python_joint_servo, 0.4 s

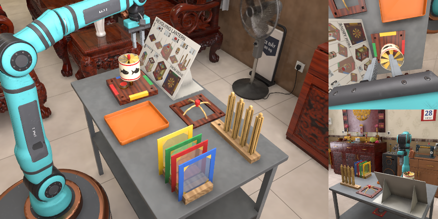R joints 1 1 88 0 91 -77, 665 -14 285, 0 0 -100, -97 26 0, 30. Base. Camera -209 -936 918, 58 51 -63, 65 -76 -1
arm.servo_j([0.025, 0.014, 1.534, 0.005, 1.587, -1.338])
arm.gripper.move(0.030)
base.move(0.000, 0.000, 0.000)

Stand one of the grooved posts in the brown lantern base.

arm.servo_j([0.197, 0.045, 1.469, -0.001, 1.621, -1.493])
arm.gripper.move(0.039)
